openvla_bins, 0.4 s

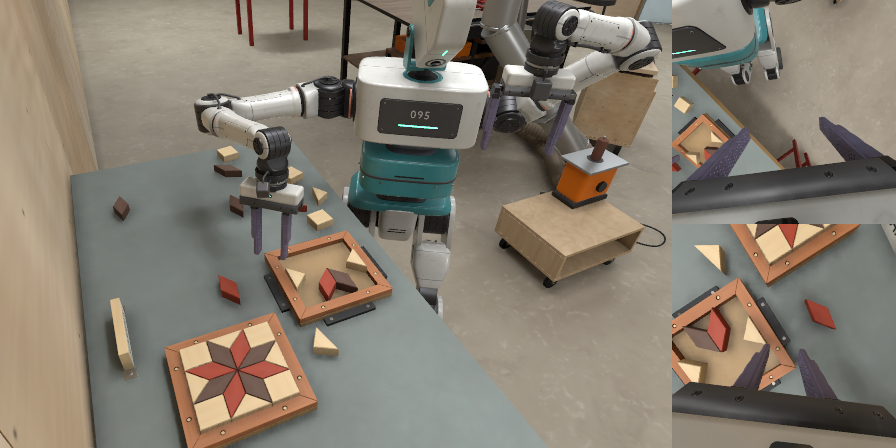R -148 60 1081, -8 86 50, -97 -19 17, 52. L 393 -171 1031, -4 79 62, 99 9 -4, 128. Base. Camera 1657, 4 -79 -62

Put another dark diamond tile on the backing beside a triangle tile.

42 98 159 136 117 118 104 128 128 128 128 128 128 255 128 128 128
